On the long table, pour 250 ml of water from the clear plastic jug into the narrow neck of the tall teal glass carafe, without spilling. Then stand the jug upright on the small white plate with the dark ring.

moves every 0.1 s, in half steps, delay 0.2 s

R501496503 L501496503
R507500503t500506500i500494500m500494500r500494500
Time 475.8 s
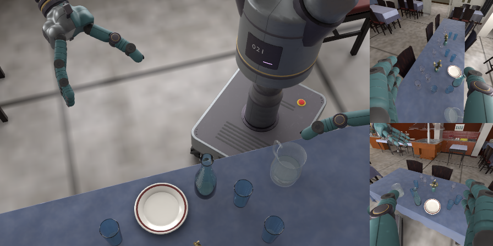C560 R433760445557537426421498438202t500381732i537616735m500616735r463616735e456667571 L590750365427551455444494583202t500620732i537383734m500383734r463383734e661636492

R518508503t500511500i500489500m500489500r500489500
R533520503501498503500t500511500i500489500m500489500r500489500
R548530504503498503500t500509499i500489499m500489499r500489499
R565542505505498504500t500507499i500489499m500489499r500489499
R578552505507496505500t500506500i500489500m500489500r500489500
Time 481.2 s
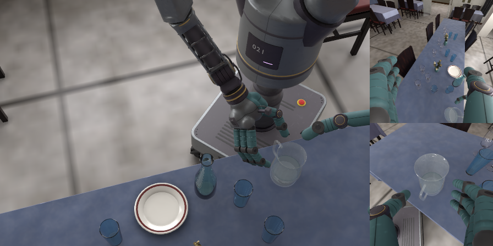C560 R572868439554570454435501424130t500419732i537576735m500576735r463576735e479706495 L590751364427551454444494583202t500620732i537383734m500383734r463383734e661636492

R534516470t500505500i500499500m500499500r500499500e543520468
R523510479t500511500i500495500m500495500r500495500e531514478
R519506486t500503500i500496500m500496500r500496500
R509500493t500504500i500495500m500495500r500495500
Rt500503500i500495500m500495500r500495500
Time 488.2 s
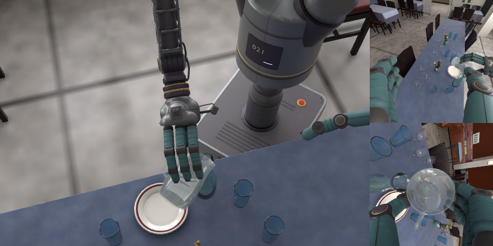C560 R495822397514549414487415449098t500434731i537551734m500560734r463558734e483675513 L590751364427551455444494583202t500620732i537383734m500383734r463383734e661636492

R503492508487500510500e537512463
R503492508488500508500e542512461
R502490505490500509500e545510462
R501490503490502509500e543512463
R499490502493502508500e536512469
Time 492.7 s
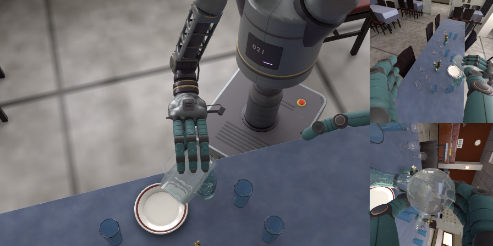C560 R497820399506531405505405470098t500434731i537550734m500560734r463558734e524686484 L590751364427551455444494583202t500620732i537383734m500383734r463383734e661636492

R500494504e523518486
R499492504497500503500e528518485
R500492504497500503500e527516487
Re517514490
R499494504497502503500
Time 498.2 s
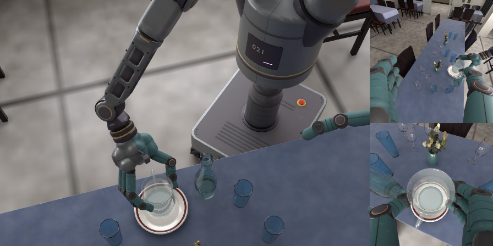C560 R466862394539573444420497440098t500434731i537551734m500560734r463558734e492712485 L590750364427551455444494583202t500620732i537383734m500383734r463383734e661636492

hold
R499494504
hold
R499494504501500498500
hold
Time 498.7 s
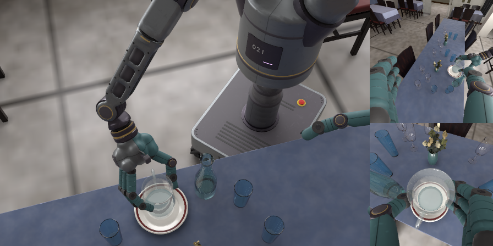C560 R466862393538574444420497441098t500434731i537551734m500560734r463558734e492712485 L590751364427551455444494583202t500620732i537383734m500383734r463383734e661636492

hold
hold
hold
hold
hold
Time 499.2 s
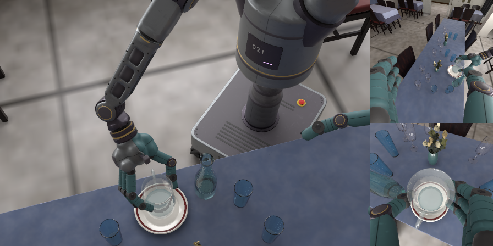C560 R466862394539574445420498441098t500434731i537551734m500560734r463558734e492713485 L590751364427551455444494583202t500620732i537383734m500383734r463383734e661636492

hold
hold
hold
hold
hold
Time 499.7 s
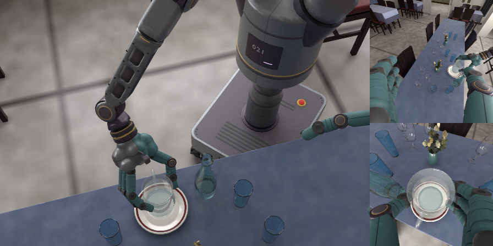C560 R466862394539574445420498441098t500434731i537551734m500560734r463558734e492712485 L590751364427551455444494583202t500620732i537383734m500383734r463383734e661636492

hold
hold
hold
hold
hold
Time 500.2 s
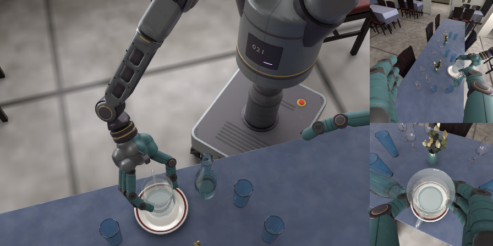C560 R466862394539574445420498441098t500434731i537551734m500560734r463558734e492712485 L590751364427551455444494583202t500620732i537383734m500383734r463383734e661636492

hold
hold
hold
hold
hold
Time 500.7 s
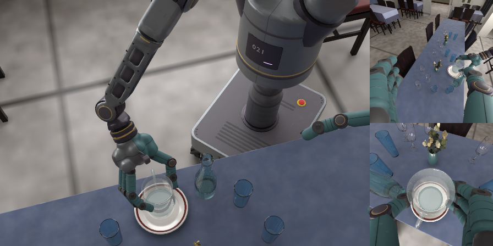C560 R466862394539574445420498441098t500434731i537551734m500560734r463558734e492712485 L590751364427551455444494583202t500620732i537383734m500383734r463383734e661636492

hold
hold
hold
hold
hold
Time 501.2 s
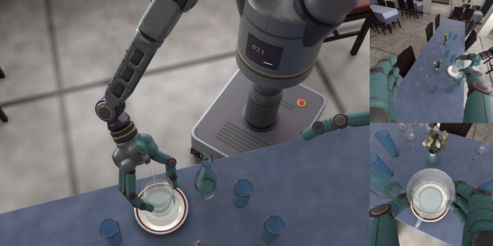C560 R466862394539574445420498441098t500434731i537551734m500560734r463558734e492712485 L590751364427551455444494583202t500620732i537383734m500383734r463383734e661636492

hold
hold
hold
hold
hold
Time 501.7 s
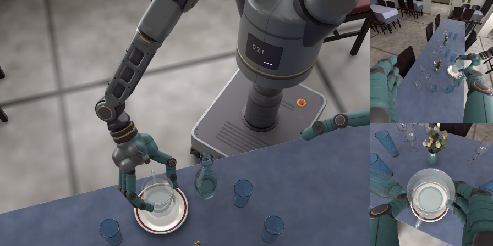C560 R466862394539574445420498441098t500434731i537551734m500560734r463558734e492712485 L590751364427551455444494583202t500620732i537383734m500383734r463383734e661636492

hold
hold
hold
hold
hold
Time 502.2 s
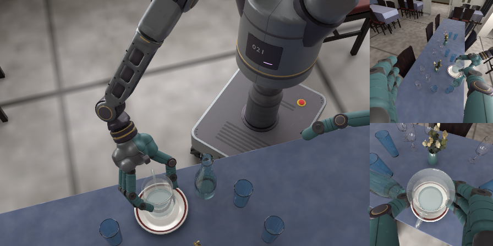C560 R466862394539574445420498441098t500434731i537551734m500560734r463558734e492712485 L590751364427551455444494583202t500620732i537383734m500383734r463383734e661636492

hold
hold
hold
hold
hold
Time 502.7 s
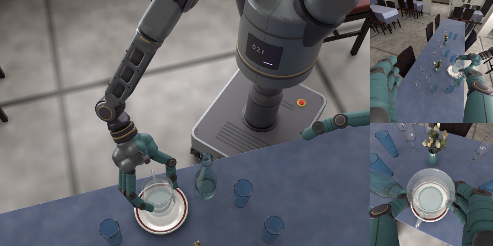C560 R466862394539574445420498441098t500434731i537551734m500560734r463558734e492712485 L590751364427551455444494583202t500620732i537383734m500383734r463383734e661636492

hold
hold
hold
hold
hold
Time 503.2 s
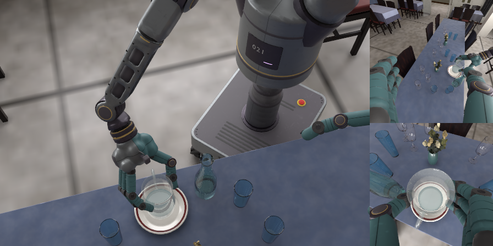C560 R466862394539574445420498441098t500434731i537551734m500560734r463558734e492712485 L590751364427551455444494583202t500620732i537383734m500383734r463383734e661636492

hold
hold
hold
hold
hold
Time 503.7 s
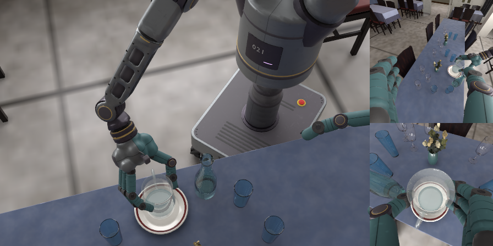C560 R466862394539574445420498441098t500434731i537551734m500560734r463558734e492712485 L590751364427551455444494583202t500620732i537383734m500383734r463383734e661636492

R500506504
R500518504500498500500
R499526504
R497522501497498501500
R499518504497498501500
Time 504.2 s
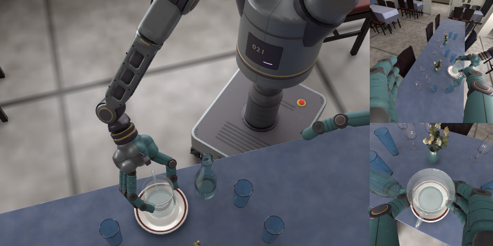C560 R467865394539574445420498440098t500434731i537551734m500560734r463558734e491715485 L590751364427551455444494583202t500620732i537383734m500383734r463383734e661636492

R500510504
hold
R500496504
hold
hold
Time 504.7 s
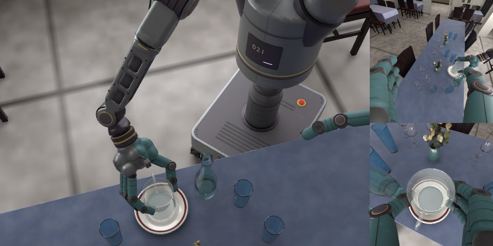C560 R466870394540573445421497439098t500435731i537551734m500560734r463558734e489719484 L590750364427551455444494583202t500620732i537383734m500383734r463383734e661636492

hold
R501500503t500515498i500493499m500493499r500494499
Rt500501500i500499500m500499500r500499500
Rt500499500i500501500m500501500r500501500
Rt500498500i500501500m500501500r500501500
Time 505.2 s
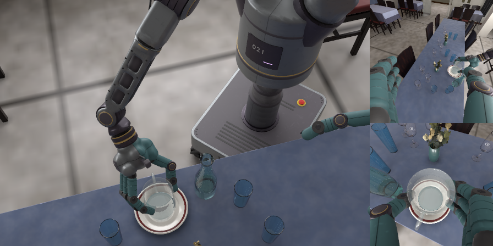C560 R466870393540573445421497439098t500435731i537552734m500561734r463559734e490719484 L590751364427551455444494583202t500620732i537383734m500383734r463383734e661636492

R500498504t500498500i500501500m500502500r500502500
Rt500497500i500502500m500502500r500502500
Rt500492500i500512500m500508500r500510500
Rt500489500i500523499m500510500r500511500
Rt500493500i500518500m500507500
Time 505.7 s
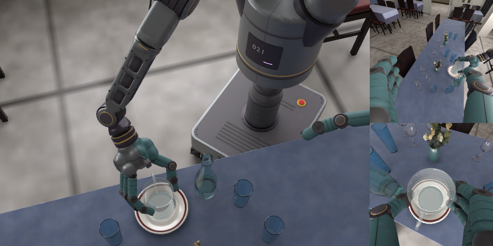C560 R467870394540573445421497439104t500431731i537554734m500564734r463561734e490719484 L590751364427551455444494583202t500620732i537383734m500383734r463383734e661636492

Rt500498500i500509500
hold
hold
R499492504t500496500i500504500m500506500r500506500
R494486509t500491500i500510500m500511500r500511500
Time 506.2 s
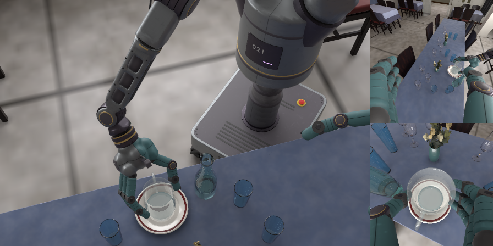C560 R467870394540573445421497439119t500424731i537573734m500571734r463571734e490719484 L590751364427551455444494583202t500620732i537383734m500383734r463383734e661636492

R490476515t500485500i500515500m500516500r500516500e500496500
R485468522t500484500i500517500m500517500r500517500
R482458529t500486501
R477446536
R472438543
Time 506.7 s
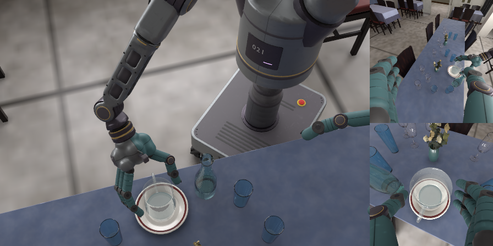C560 R464865397539573444421496439152t500409732i537589735m500589735r463590735e490716485 L590751364427551455444494583202t500620732i537383734m500383734r463383734e661636492

R468430547t500499500e492458520
R466430547t500501500e494460519
R469434544
R474446537
R477454530
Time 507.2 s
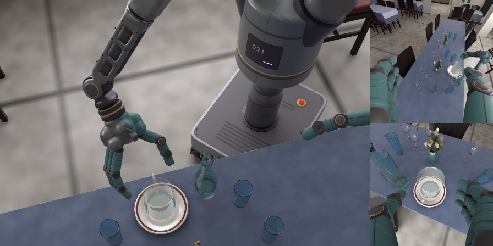C560 R456848408539573444420496440160t500404732i537593735m500593735r463593735e488701491 L590750364427551455444494583202t500620732i537383734m500383734r463383734e661636492

R484466524
R488474519
R493484512
R495490507
hold
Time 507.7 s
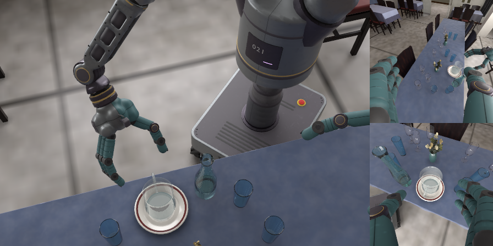C560 R452839414539573444421496439160t500405732i537593735m500593735r463593735e486693497 L590751364427551455444494583202t500620732i537383734m500383734r463383734e661636492

hold
hold
hold
hold
hold
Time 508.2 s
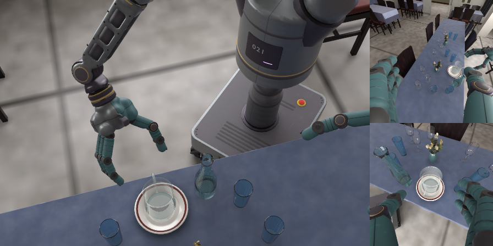C560 R451839414540573445421497439160t500405732i537593735m500593735r463593735e486693497 L590751364427551455444494583202t500620732i537383734m500383734r463383734e661636492

hold
hold
hold
hold
hold
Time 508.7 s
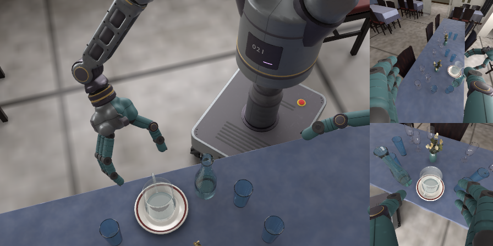C560 R451839414540573445421497439160t500405732i537593735m500593735r463593735e486693497 L590751364427551455444494583202t500620732i537383734m500383734r463383734e661636492

hold
hold
hold
hold
hold
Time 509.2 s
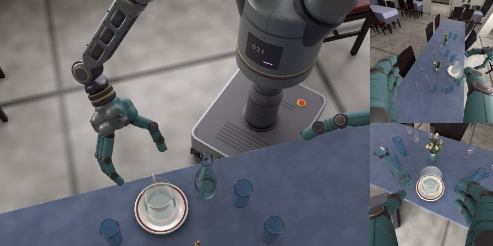C560 R452839414540573445421497439160t500405732i537593735m500593735r463593735e486693497 L590751364427551455444494583202t500620732i537383734m500383734r463383734e661636492

done
